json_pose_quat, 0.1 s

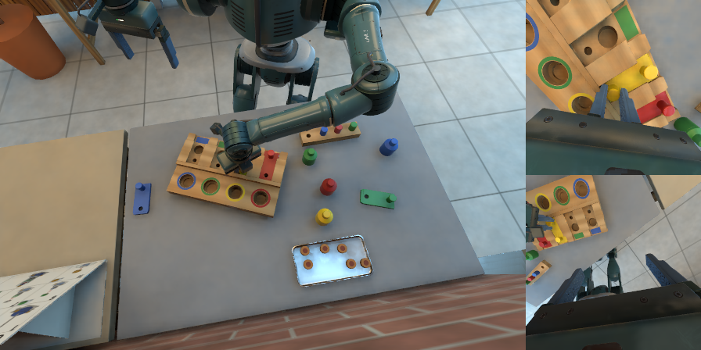R 363 -203 315, 0 0 -100, 0 -100 0, 110. L 477 29 63, -10 -11 -99, -73 68 0, 22. Base. Camera 750 197 728, -37 -13 -92, -28 96 -3
{"right": {"position": [0.363, -0.203, 0.315], "rotation": [0.000, -1.000, 0.000, 0.000], "gripper": 0.110}, "left": {"position": [0.477, 0.029, 0.063], "rotation": [0.068, 0.399, -0.914, 0.030], "gripper": 0.022}, "base": [0.000, 0.000, 0.000]}

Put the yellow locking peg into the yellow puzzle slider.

{"right": {"position": [0.364, -0.203, 0.315]}, "left": {"position": [0.477, 0.029, 0.061], "gripper": 0.037}}
